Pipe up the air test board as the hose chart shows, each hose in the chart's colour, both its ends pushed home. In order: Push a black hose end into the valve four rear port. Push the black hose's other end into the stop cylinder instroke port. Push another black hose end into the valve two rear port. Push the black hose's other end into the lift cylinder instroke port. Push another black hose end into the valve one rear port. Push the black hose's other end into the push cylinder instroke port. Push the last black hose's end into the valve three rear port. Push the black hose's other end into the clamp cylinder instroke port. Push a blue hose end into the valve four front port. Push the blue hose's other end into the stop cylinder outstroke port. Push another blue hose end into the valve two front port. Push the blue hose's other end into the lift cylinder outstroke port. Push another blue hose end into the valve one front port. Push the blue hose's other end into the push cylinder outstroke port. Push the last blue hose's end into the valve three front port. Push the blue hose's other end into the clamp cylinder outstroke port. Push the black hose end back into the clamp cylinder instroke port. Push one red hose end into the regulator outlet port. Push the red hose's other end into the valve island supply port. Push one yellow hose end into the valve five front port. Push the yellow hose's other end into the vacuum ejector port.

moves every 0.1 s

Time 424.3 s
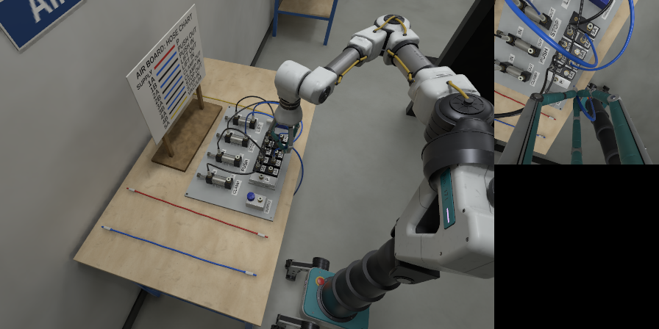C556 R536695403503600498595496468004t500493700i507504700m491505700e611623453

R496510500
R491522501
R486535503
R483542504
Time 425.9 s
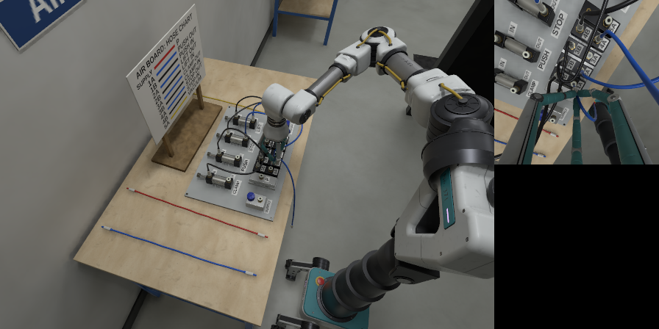C556 R528716405503600498595496468004t500493700i507504700m491505700e605631451

hold
hold
hold
hold
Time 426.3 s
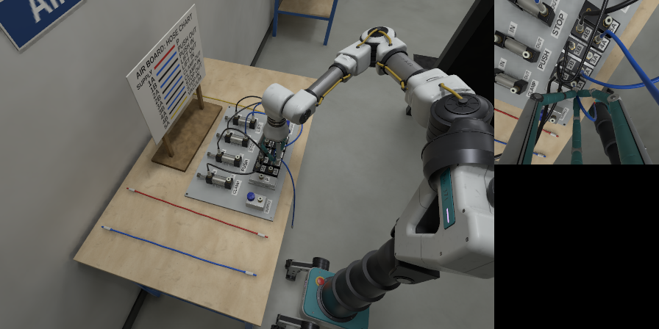C556 R528716405503600498595496468004t500493700i507504700m491505700e605631451

hold
hold
hold
hold
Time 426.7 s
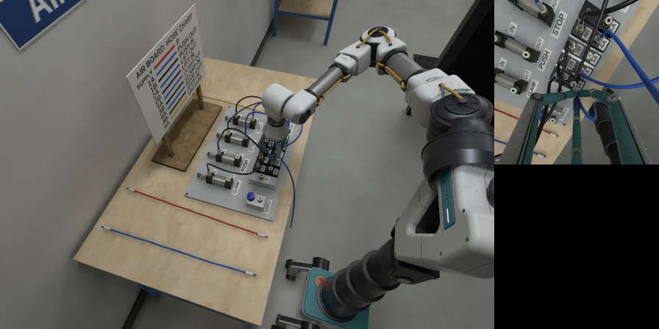C556 R528716405503600498595496468004t500493700i507504700m491505701e605631451

R499504501
R498509503
R499511502
R500510499
